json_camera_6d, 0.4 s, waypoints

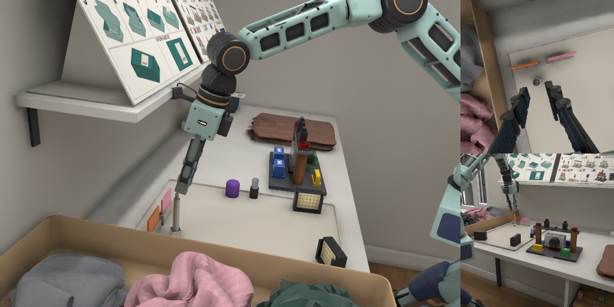R -95 56 830, -32 86 40, 13 -37 92, 31. Base. Camera 530, 9 -92 -38
{"arm": {"position": [-0.095, 0.056, 0.830], "rotation": [-0.937, -0.350, -0.007, 0.132, -0.373, 0.918], "gripper": 0.031}, "base": [0.000, 0.000, 0.000]}

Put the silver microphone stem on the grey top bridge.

{"arm": {"position": [-0.116, 0.113, 0.856], "rotation": [-0.935, -0.354, 0.002, 0.143, -0.371, 0.917], "gripper": 0.031}, "base": [0.000, 0.000, 0.000]}
